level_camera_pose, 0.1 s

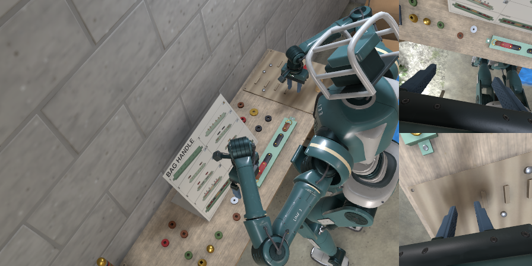R 164 1438 1192, -1 100 -1, -82 0 57, 34. L -69 1200 620, 0 100 0, 54 0 84, 110. Base. Camera 1493, -16 81 56, 98 19 0
R541860548499600499418500557034 L483800405500600500554500584110 B500500500

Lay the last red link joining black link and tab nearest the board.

R547860560499600500418500557034
